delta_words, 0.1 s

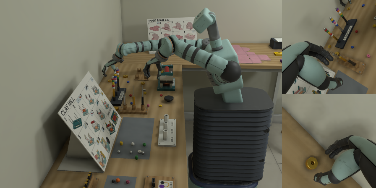R -225 738 1861, 0 100 0, -99 0 10, 46, tips 13 10 105, 20 69 106, 5 68 105. L 48 555 1371, 0 100 0, 86 0 -52, 40, tips 12 -13 104, 20 -66 105, 5 -66 105. Base. Camera 783, -1 43 90, 100 2 0

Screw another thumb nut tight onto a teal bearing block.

R down 1 near 2 tipaway 0 close 1t500502500i500498500m500499501 L right 0 close 1t500500500i500500500m500500500 B500500500
